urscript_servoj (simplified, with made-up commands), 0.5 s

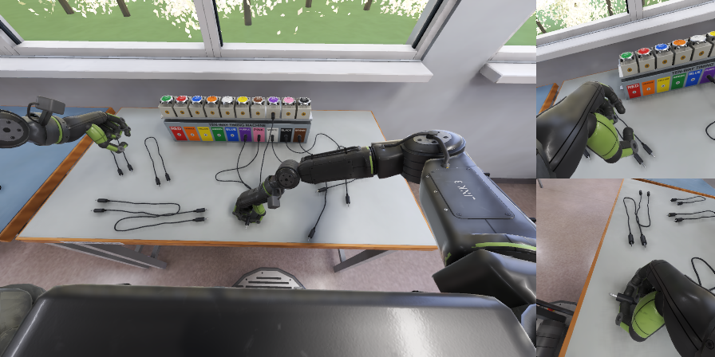R joints 78 21 -112 100 103 -30 -5, 304 73 -4, -42 8 -90, 22 98 -2, 0, tips 18 35 106, 19 57 107, 7 43 69, -10 41 62, -21 39 56. L joints 66 94 -68 107 94 -40 31, 465 413 190, 15 -41 -90, -98 -18 -8, 13, tips 17 -27 107, 18 -67 107, 6 -43 74, -10 -40 66, -21 -39 60. Torso joints 451. Base. Head 1 56. Camera 94 4 559, 56 1 -83, 2 -100 0
right: servoj([1.3604, 0.3591, -1.9545, 1.7532, 1.8012, -0.5188, -0.0786])
right: rq_move(255)
right: set_thumb([0.018, 0.035, 0.106])
right: set_index([0.019, 0.057, 0.107])
right: set_middle([0.007, 0.043, 0.069])
right: set_ring([-0.010, 0.041, 0.062])
right: set_little([-0.021, 0.039, 0.056])
left: servoj([1.1531, 1.6334, -1.1945, 1.8756, 1.6397, -0.6914, 0.5332])
left: rq_move(221)
left: set_thumb([0.017, -0.027, 0.107])
left: set_index([0.018, -0.067, 0.107])
left: set_middle([0.006, -0.043, 0.074])
left: set_ring([-0.010, -0.040, 0.066])
left: set_little([-0.021, -0.039, 0.060])
set_torso([0.451])
set_base([0.000, 0.000, 0.0000])
set_head([0.0213, 0.9697])

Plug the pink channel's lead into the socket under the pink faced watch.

right: servoj([1.3872, 0.3677, -1.9445, 1.7802, 1.8021, -0.5327, -0.0519])
right: rq_move(254)
right: set_thumb([0.020, 0.048, 0.099])
right: set_index([0.022, 0.044, 0.100])
right: set_middle([0.007, 0.043, 0.064])
right: set_ring([-0.010, 0.042, 0.057])
right: set_little([-0.021, 0.041, 0.052])
left: rq_move(220)
left: set_index([0.017, -0.068, 0.108])
left: set_ring([-0.010, -0.040, 0.065])
